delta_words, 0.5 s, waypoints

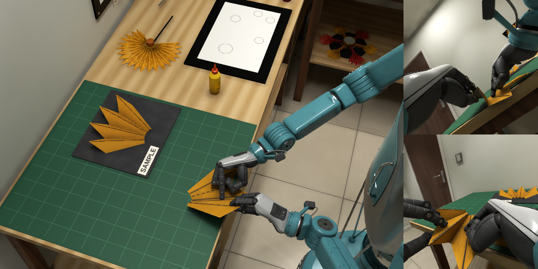R 45 1186 688, -30 57 -77, -95 -21 21, 0, tips 21 44 80, 18 47 124, 6 43 74. L 79 1154 638, -79 54 30, 52 84 -15, 1, tips 14 -38 125, 23 -54 125, 4 -55 124. Base. Camera 1196, -1 80 60, 100 1 0

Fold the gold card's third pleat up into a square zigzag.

R right 1 down 2 tipaway 0t500500500i499501501m500500500 L left 1 near 1 tipaway 0 open 14t501506500i501491500m502493501 B500500500
